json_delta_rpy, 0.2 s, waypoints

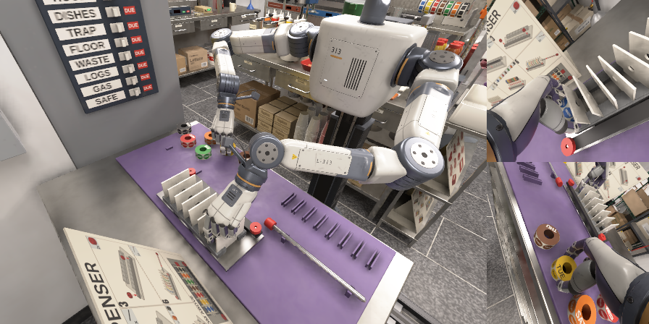R 460 -211 36, -1 0 -100, 77 64 -1, 53, tips 15 12 124, 24 79 126, 6 80 125, -10 40 65, -21 39 59. L 716 66 71, -1 1 -100, -100 2 1, 46, tips 15 -5 124, 15 -88 126, 6 -43 74, -10 -41 64, -22 -39 57. Base. Camera 930 323 568, -55 -53 -65, -71 70 4

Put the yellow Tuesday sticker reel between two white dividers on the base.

{"right": {"position": {"x": 0.8, "y": 0.6, "z": 9.0}, "grip": 0.38, "thumb": {"thumb_x": 0.1, "thumb_y": 13.7, "thumb_z": -1.0}, "index": {"index_x": -0.1, "index_y": -6.2, "index_z": -0.7}, "middle": {"middle_x": 0.0, "middle_y": -6.1, "middle_z": -1.0}, "ring": {"ring_x": 0.0, "ring_y": 0.0, "ring_z": -3.0}, "little": {"little_x": 1.0, "little_y": 1.0, "little_z": -3.0}}, "left": {"position": {"x": 0.0, "y": 0.0, "z": 8.0}, "grip": 0.47, "thumb": {"thumb_x": -0.1, "thumb_y": -0.1, "thumb_z": 0.0}, "index": {"index_x": 0.0, "index_y": 0.2, "index_z": 0.0}, "middle": {"middle_x": 0.0, "middle_y": -0.1, "middle_z": 0.5}, "ring": {"ring_x": 0.0, "ring_y": 0.0, "ring_z": 2.0}, "little": {"little_x": 0.9, "little_y": 0.1, "little_z": 1.3}}, "base": {"forward": 0.0, "left": 0.1, "turn_left": 0.0}}
